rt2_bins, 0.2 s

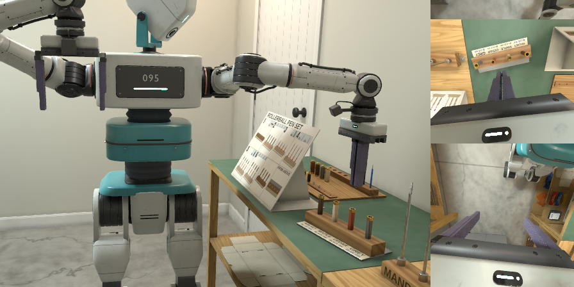R 350 -200 351, 0 0 -100, 0 100 0, 128. L 441 537 161, -1 1 -100, -98 -21 0, 4. Base. Camera 1437 -65 486, -96 20 -21, 20 98 3

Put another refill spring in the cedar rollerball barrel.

0 128 128 128 128 128 128 0 145 115 126 128 128 139 255 128 128 128
